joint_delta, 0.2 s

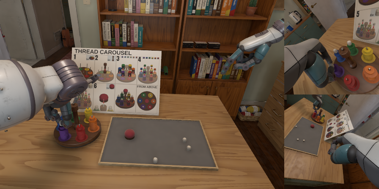R joints 131 53 -74 86 111 -78 -32, 802 -261 251, 0 0 -100, 39 92 0, 0, tips 44 96 117, 40 136 150, 8 50 80. L joints 149 65 -115 113 60 -89 103, 740 432 84, 1 0 -100, -58 -82 -1, 1, tips 24 -42 133, 27 -72 135, 9 -55 79. Torso joints 279. Camera 181 204 530, 86 -10 -50, -10 -99 3

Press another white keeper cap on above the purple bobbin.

Rt500500500i500500500m500499500 L500500500500500500500499t501494498i501506498m500500500
